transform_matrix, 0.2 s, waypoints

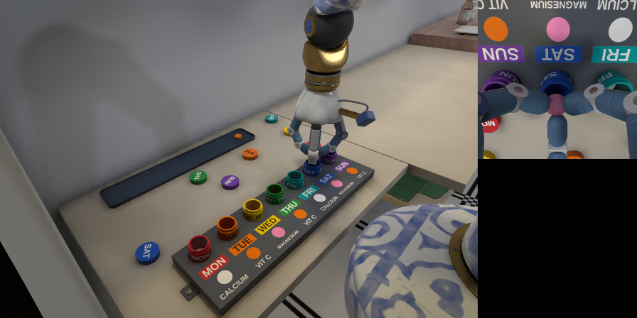R 402 -98 57, 1 0 -100, 50 86 0, 14, tips 0 -16 132, 12 7 132, -13 7 133. Base. Camera 132 347 395, 62 -55 -56, -69 -72 -5
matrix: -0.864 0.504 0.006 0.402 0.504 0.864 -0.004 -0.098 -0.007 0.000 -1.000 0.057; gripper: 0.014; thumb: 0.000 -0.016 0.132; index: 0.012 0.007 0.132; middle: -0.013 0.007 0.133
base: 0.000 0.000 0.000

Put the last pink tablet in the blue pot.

matrix: -0.864 0.503 0.006 0.403 0.503 0.864 -0.004 -0.097 -0.007 0.000 -1.000 0.050; gripper: 0.000; thumb: 0.000 -0.013 0.131; index: 0.009 0.005 0.130; middle: -0.009 0.005 0.130
